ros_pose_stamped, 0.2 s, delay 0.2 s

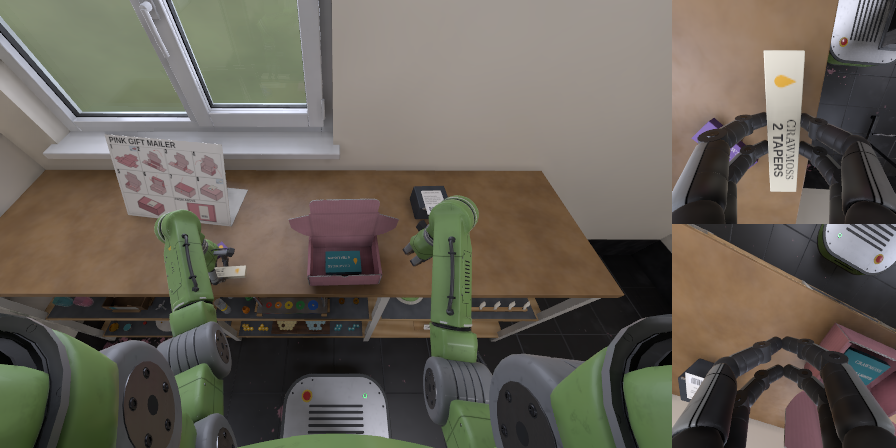R 466 -236 943, 20 0 -98, -43 90 -9, 0, tips 19 -8 146, 18 5 146, -18 5 146, -18 -7 146. L 451 374 853, 0 0 -100, -100 -5 0, 29, tips 18 22 146, 18 -23 146, -18 -22 146, -18 22 146. Base. Head 0 54. Camera 106 2 1602, 58 0 -81, 0 -100 0
right_pose: {position: {x: 0.4658, y: -0.2363, z: 0.9432}, orientation: {x: -0.224, y: 0.969, z: -0.024, w: 0.096}}
right_gripper: {position: 0.0000}
right_thumb: {thumb_x: 0.0186, thumb_y: -0.0084, thumb_z: 0.1458}
right_index: {index_x: 0.0184, index_y: 0.0047, index_z: 0.1462}
right_middle: {middle_x: -0.0184, middle_y: 0.0054, middle_z: 0.1461}
right_ring: {ring_x: -0.0184, ring_y: -0.0075, ring_z: 0.1459}
left_pose: {position: {x: 0.4506, y: 0.3741, z: 0.8528}, orientation: {x: -0.726, y: 0.688, z: -0.001, w: 0.002}}
left_gripper: {position: 0.0288}
left_thumb: {thumb_x: 0.0185, thumb_y: 0.0218, thumb_z: 0.1460}
left_index: {index_x: 0.0184, index_y: -0.0230, index_z: 0.1459}
left_middle: {middle_x: -0.0184, middle_y: -0.0224, middle_z: 0.1459}
left_ring: {ring_x: -0.0184, ring_y: 0.0225, ring_z: 0.1458}
base: {forward: 0.0000, left: 0.0000, turn_left: 0.000}
head: {pan: 0.001, tilt: 0.949}

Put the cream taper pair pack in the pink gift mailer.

right_pose: {position: {x: 0.4654, y: -0.2374, z: 0.9428}, orientation: {x: -0.224, y: 0.969, z: -0.024, w: 0.096}}
right_gripper: {position: 0.0002}
right_thumb: {thumb_x: 0.0186, thumb_y: -0.0055, thumb_z: 0.1454}
right_index: {index_x: 0.0184, index_y: 0.0012, index_z: 0.1448}
right_middle: {middle_x: -0.0184, middle_y: 0.0020, middle_z: 0.1446}
right_ring: {ring_x: -0.0184, ring_y: -0.0040, ring_z: 0.1447}
left_pose: {position: {x: 0.4600, y: 0.2693, z: 0.8884}, orientation: {x: -0.723, y: 0.691, z: -0.003, w: -0.001}}
left_gripper: {position: 0.0138}
left_thumb: {thumb_x: 0.0185, thumb_y: -0.0035, thumb_z: 0.1348}
left_index: {index_x: 0.0184, index_y: 0.0116, index_z: 0.1292}
left_middle: {middle_x: -0.0184, middle_y: 0.0122, middle_z: 0.1291}
left_ring: {ring_x: -0.0184, ring_y: -0.0120, ring_z: 0.1289}
base: {forward: 0.0001, left: 0.0001, turn_left: 0.000}
